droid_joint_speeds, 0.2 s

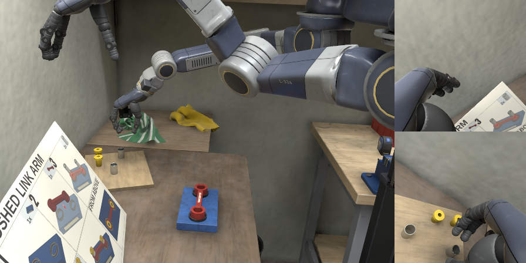R joints 64 80 -100 78 64 -45 31, 590 -380 999, 0 1 -100, 100 -10 0, 31, tips 15 24 125, 24 70 126, 7 70 125, -10 40 66, -21 39 60. L joints -49 87 36 65 -57 -98 0, 587 -23 1293, 0 0 -100, -100 0 0, 96, tips 15 12 123, 21 -106 124, 4 -106 125, -13 -107 122, -28 -104 102. Torso joints 692. Base. Camera 355 652 1415, 1 -93 -37, -100 -3 4

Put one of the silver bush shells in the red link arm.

[-0.14, -0.08, -0.03, -0.06, -0.17, 0.00, 0.16, 0.68, 0.000, 0.000, 0.000, 0.000, 0.000, 0.000, 0.000, 0.000, 0.000, 0.000, 0.000, 0.000, 0.000, 0.000, 0.000, 0.00, 0.00, 0.00, 0.00, 0.00, 0.00, 0.00, 0.00, 0.000, 0.000, 0.000, 0.000, 0.000, 0.000, 0.000, 0.000, 0.000, 0.000, 0.000, 0.000, 0.000, 0.000, 0.000, 0.000, 0.000, 0.000, 0.00]
